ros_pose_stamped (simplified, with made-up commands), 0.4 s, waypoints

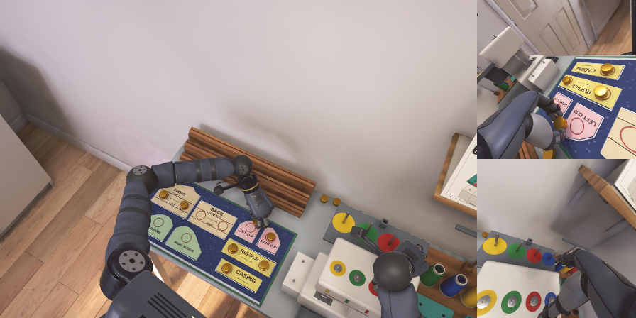R 599 -146 1108, 0 0 -100, 100 0 0, 96, tips 15 -12 123, 21 106 124, 4 106 125, -13 107 122, -28 104 102. L 501 254 812, 0 -3 -100, 6 100 -3, 20, tips 15 -28 124, 24 -64 125, 6 -64 125, -10 -41 57, -22 -41 52. Camera 115 -189 2085, 32 45 -83, 80 -60 -2
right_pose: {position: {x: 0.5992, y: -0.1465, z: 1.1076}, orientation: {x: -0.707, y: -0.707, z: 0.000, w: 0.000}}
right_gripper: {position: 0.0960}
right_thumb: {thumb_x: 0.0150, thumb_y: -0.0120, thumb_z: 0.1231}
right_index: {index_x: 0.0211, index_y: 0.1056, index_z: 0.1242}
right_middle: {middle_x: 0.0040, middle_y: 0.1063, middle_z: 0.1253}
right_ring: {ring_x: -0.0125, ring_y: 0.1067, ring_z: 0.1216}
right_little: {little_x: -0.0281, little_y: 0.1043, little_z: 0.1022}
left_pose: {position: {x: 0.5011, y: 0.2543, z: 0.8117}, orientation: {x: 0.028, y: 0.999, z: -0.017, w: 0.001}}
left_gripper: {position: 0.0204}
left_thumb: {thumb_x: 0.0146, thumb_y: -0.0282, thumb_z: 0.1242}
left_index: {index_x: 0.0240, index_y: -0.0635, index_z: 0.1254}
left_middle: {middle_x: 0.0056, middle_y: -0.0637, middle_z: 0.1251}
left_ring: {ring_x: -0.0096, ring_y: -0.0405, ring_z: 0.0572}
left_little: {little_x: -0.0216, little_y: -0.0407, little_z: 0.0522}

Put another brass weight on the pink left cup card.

right_pose: {position: {x: 0.5993, y: -0.1467, z: 1.1077}, orientation: {x: -0.707, y: -0.707, z: 0.000, w: 0.000}}
left_pose: {position: {x: 0.4807, y: 0.2627, z: 0.7827}, orientation: {x: 0.057, y: 0.998, z: -0.018, w: -0.002}}
left_gripper: {position: 0.0056}
left_thumb: {thumb_x: 0.0156, thumb_y: -0.0353, thumb_z: 0.1222}
left_index: {index_x: 0.0230, index_y: -0.0595, index_z: 0.1244}
left_middle: {middle_x: 0.0056, middle_y: -0.0607, middle_z: 0.1241}
left_ring: {ring_x: -0.0106, ring_y: -0.0415, ring_z: 0.0562}
left_little: {little_x: -0.0216, little_y: -0.0417, little_z: 0.0512}
